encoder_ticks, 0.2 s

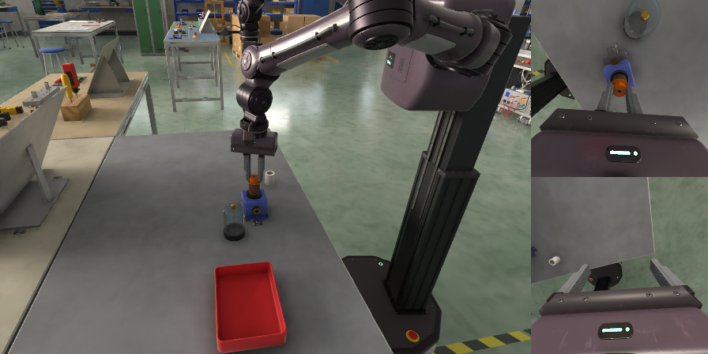R joints -56 143 55 83 -81 27 130, 553 -269 1124, 0 0 -100, 0 -100 0, 110. L joints 107 31 -125 89 -64 15 -135, 531 189 972, 0 0 -100, 98 -21 0, 22. Torso joints 804. Camera 523 923 1400, -3 -86 -51, -100 2 2
1407,3674,2679,2992,1130,2361,3528,110,3268,2402,621,3065,1322,2216,512,22,804

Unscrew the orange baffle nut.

1408,3673,2679,2994,1130,2360,3528,110,3257,2410,642,3064,1305,2206,612,0,804
